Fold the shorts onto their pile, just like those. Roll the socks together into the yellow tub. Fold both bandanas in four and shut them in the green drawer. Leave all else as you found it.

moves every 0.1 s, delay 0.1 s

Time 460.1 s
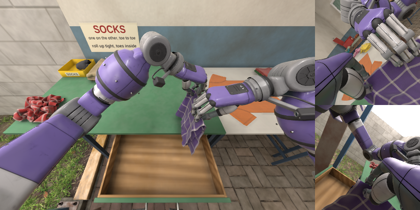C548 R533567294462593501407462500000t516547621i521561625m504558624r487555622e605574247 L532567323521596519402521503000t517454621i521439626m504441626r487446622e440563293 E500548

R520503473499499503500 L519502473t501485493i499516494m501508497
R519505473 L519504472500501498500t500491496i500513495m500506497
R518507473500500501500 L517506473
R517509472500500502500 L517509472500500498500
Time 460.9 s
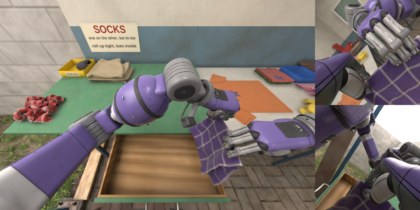C548 R549572271456590501410456499000t516547621i521561625m504558624r487555622e604580215 L548573299526595519404526504000t517454622i521439626m503441625r487446622e450571289 E500548

R507516493499499499500 L507516492500500498500
R505519495499499497500e497500488 L505519496500501498500
R503522497500500497500e501495486 L503522498
R503524498500500497500e500496486 L503525498500500498500
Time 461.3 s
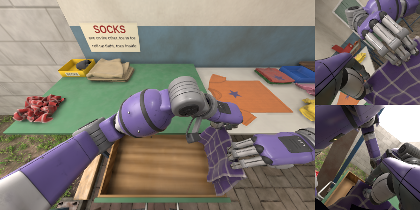C548 R552580266456590500410456499000t516547621i521561625m504558624r487555622e600582207 L552580295529594519404528505000t517454622i521439626m503441625r487446622e450576285 E500548

R502526499500500497500 L502526499
R501527499500500497500 L501527499500500499500
R501517499 L500518500
R500505500500500499500 L500506500500500499500
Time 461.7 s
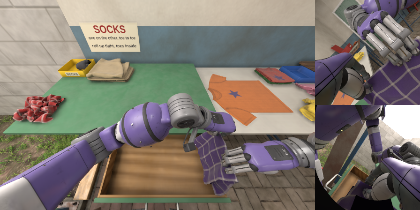C548 R553591266460592500408460499000t516547621i521561625m504558624r487555622e598582202 L553591294530593519405530505000t517454622i521439626m503441625r487446622e448582280 E500548

hold
hold
hold
hold
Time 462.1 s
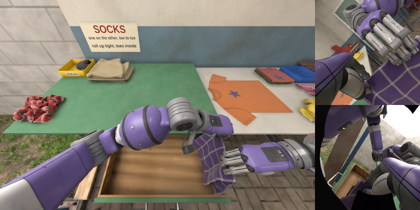C548 R553592266461592500408461499000t516547621i521561625m504558624r487555622e598582202 L553592294531593519405531505000t517454622i521439626m503441625r487446622e447583279 E500548

hold
hold
hold
hold
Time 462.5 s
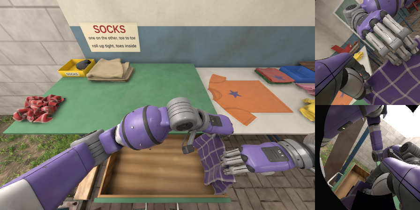C548 R553592266461592500408461499000t516547621i521561625m504558624r487555622e598582202 L553592294531593519405531505000t517454622i521439626m503441625r487446622e447583279 E500548

R495504501500500498500 L495504501
R489508502500500497500 L490508502500501499500
R486509502500501496500 L487510502500501498500
R486510502500501496500 L486511503
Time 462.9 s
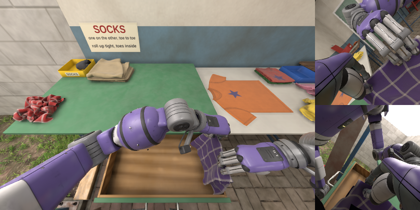C548 R551594266463593500407463499000t516547621i521561625m504558624r487555622e598583202 L551594295532593519405531506000t517454622i521439626m503441625r487446622e445584279 E500548

R485512502500500496500 L485513502500501499500
R484513502501500497500 L485513502500501498500
R483514502501501496500 L483515502500501498500
R482516501500501496500 L481517501500501498500
